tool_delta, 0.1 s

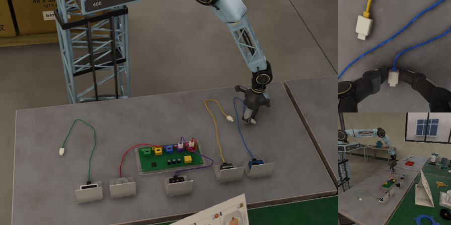R 442 1547 1393, 0 100 -2, 58 1 82, 18, tips 0 -23 175, 30 116 165, 0 18 176, -30 118 163. Camera 1569, 3 74 67, 100 -4 0

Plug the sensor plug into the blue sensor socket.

R500500501500500500483t500506499i500494504m500494499r500492506
